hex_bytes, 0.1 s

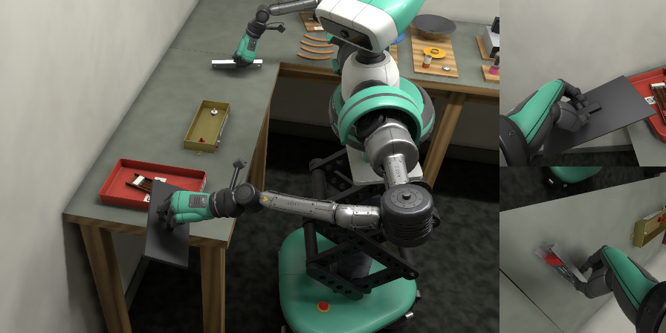R -11 1006 1758, -52 70 48, 3 58 -81, 6, tips 15 32 124, 17 60 126, 7 45 63, -10 42 56, -22 41 51. L -154 908 848, -46 86 22, 89 46 9, 11, tips 15 -33 124, 24 -59 125, 6 -59 125, -10 -43 55, -22 -42 50. Base. Camera 1850, 2 66 75, 100 -3 0

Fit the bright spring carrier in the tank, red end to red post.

7FF80B8027C67FA82CC447FF7C67FD7FF8397FD8007F380D8007F380D8007F380D800800800800800800FFF800800800800800800800800800800800800800800800800800800
